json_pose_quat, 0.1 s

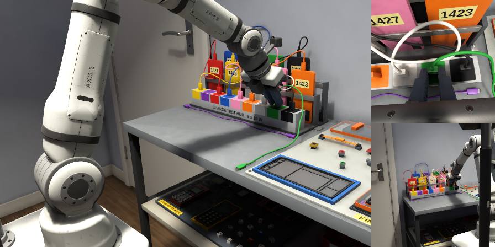R 647 -92 862, 57 -5 -82, -8 -100 0, 15. Base. Camera -181 -621 1152, 63 70 -34, 72 -69 -7
{"arm": {"position": [0.647, -0.092, 0.862], "rotation": [0.012, 0.954, -0.038, 0.298], "gripper": 0.015}, "base": [0.000, 0.000, 0.000]}

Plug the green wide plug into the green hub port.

{"arm": {"position": [0.648, -0.092, 0.864], "rotation": [0.011, 0.954, -0.039, 0.298], "gripper": 0.000}}
